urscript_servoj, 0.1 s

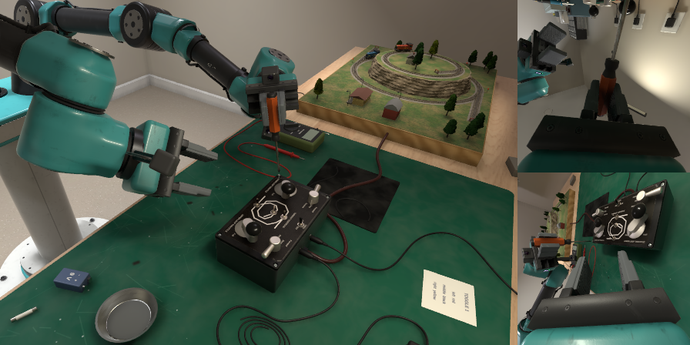R joints -1 63 37 37 47 156, 927 -160 149, 56 66 -50, 25 -71 -66, 44. L joints -3 78 33 -98 -53 58, 960 2 192, 48 -88 -2, 87 47 16, 17. Camera 1196 -489 465, -37 71 -60, 87 49 4
servoj([-0.0191, 1.1062, 0.6406, 0.6449, 0.8240, 2.7272]) # right
rq_move(135) # right
servoj([-0.0519, 1.3670, 0.5771, -1.7079, -0.9218, 1.0093]) # left
rq_move(209) # left

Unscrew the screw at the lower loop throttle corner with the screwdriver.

servoj([-0.0188, 1.1059, 0.6418, 0.6483, 0.8227, 2.7241]) # right
servoj([-0.0523, 1.3797, 0.5608, -1.7098, -0.9223, 1.0131]) # left
rq_move(255) # left
